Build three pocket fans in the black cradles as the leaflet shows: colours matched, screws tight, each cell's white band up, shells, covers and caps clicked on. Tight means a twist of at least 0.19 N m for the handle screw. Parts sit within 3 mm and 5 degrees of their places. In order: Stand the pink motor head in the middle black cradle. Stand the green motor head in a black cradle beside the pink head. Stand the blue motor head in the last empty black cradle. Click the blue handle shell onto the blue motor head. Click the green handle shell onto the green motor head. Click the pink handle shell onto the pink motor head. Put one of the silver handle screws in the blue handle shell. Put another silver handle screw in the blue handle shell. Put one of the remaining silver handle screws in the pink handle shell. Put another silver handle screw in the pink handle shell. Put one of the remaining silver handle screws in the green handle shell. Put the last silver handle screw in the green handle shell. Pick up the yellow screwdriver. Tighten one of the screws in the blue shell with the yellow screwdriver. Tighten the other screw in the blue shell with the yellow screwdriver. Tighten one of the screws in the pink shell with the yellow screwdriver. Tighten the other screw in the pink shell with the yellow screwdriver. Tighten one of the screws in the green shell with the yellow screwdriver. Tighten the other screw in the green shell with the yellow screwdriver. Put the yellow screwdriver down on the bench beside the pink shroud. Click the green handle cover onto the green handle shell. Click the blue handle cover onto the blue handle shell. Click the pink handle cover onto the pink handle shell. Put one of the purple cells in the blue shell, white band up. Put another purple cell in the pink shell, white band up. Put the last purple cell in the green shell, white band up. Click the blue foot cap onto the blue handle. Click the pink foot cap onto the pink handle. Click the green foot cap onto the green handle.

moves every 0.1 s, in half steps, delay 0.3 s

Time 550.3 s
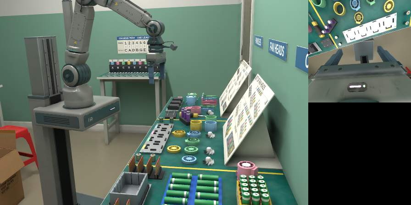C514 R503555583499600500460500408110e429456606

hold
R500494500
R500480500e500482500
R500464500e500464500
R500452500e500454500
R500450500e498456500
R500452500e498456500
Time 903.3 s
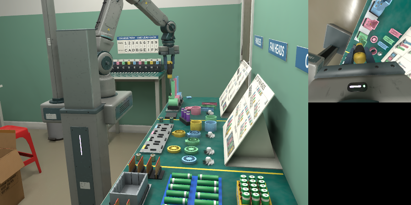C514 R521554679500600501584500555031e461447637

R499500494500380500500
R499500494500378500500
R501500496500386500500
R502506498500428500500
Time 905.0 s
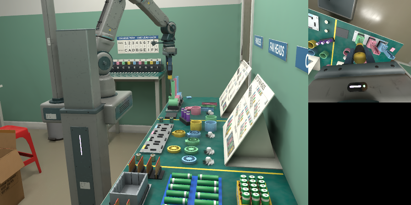C514 R521556677499600500494500600031e464447634

R503506506500622502500
R503506504500622500500
R503506504500622500500
R504506501500622500500
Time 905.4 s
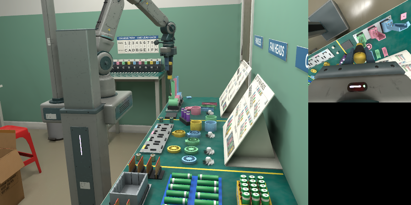C514 R521556678499600501571500570031e461447637

R506506501500622502500
R506506499500622500500e486508530
R504506499500622500500
R502506498500622500500
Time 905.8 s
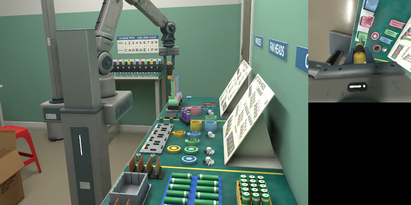C514 R522556679501600500600499493031e459448641

R504506497500622500500
R501506496500622500500
R501506496500622500500
R499506496500622500500e479514537
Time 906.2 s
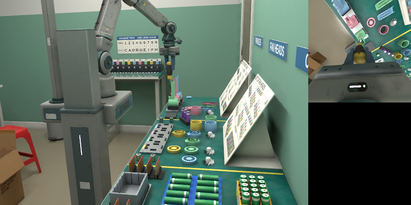C514 R523556678501600499560499420031e456449647

R499506496500622500500
R497506496500622500500
R497506496500622498500
R495506497500622498500
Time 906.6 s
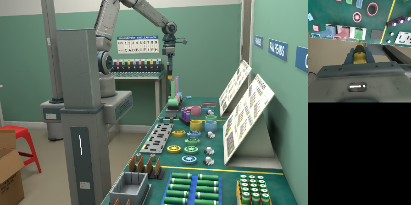C514 R523556677500600498479498402031e452452653

R496506499500624500500
R496508499500624500500e474530548
R496508501500622500500
R494508501498622498500
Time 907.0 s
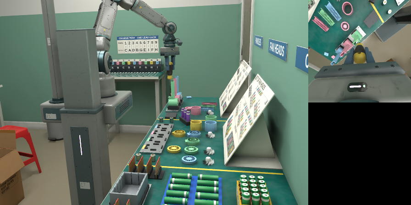C514 R522556676499600498412498452031e448455660

R494508503498622498500
R496508503498622500500
R497508505498622500500
R497508505498622500500
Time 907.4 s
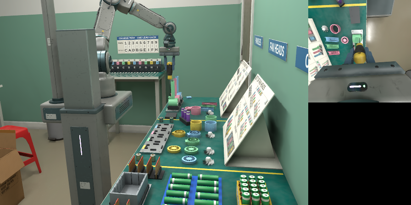C514 R522556676498600499407499535031e443461669

R497506505498614498500
R498498502498574498500e484532533
R500490502500522500500
R502490498500460500500
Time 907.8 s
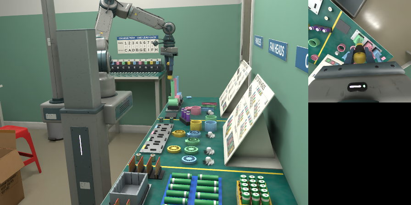C514 R521556677498600500465499594031e439469678

R501492496500410500500
R501496496500384500500
R504498497500380500500
R504498497502380500500
